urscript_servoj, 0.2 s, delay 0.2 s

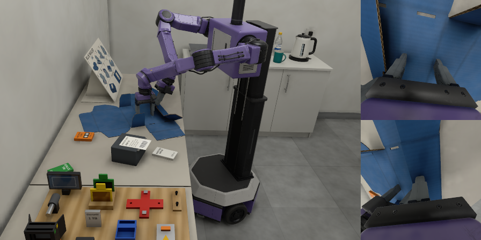R joints 103 13 52 108 -101 -65 33, 471 -14 43, 43 2 -90, -90 -5 -43, 0. L joints 90 10 61 67 -57 -74 -13, 559 49 15, 0 0 -100, 100 5 0, 69. Torso joints 749. Base. Camera 956 1496 793, -34 -81 -47, -93 36 6
servoj([1.8007, 0.2208, 0.9009, 1.8815, -1.7572, -1.1290, 0.5709]) # right
rq_move(255) # right
servoj([1.5656, 0.1829, 1.0578, 1.1693, -0.9955, -1.2934, -0.2261]) # left
rq_move(69) # left
set_torso([0.749])
set_base([0.000, 0.000, 0.0000])

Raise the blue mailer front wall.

servoj([1.9106, 0.4153, 0.8863, 2.1048, -1.6066, -1.1370, 0.4649]) # right
rq_move(254) # right
servoj([1.5458, 0.1756, 1.0525, 1.1533, -1.0063, -1.2792, -0.2367]) # left
rq_move(65) # left
set_torso([0.748])
set_base([0.000, 0.000, -0.0007])
